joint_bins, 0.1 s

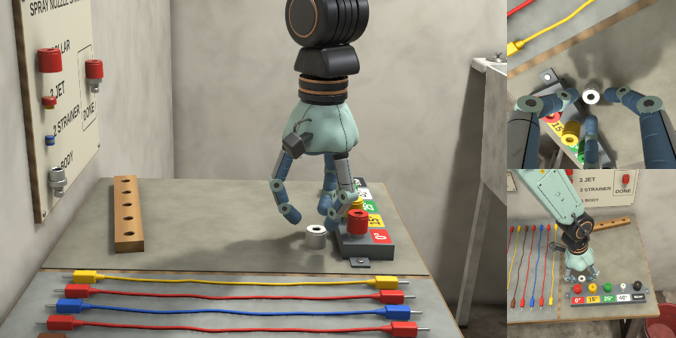R joints 30 26 127 11 21 3, 307 -197 47, 0 0 -100, 73 -69 0, 39, tips 0 -27 146, 24 14 147, -24 14 146. Torso joints 272. Camera 229 575 373, 19 -92 -33, -98 -21 2

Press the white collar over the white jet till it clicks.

128 131 128 130 124 126 52 128 128 128 128 128 128 128 128 128 128
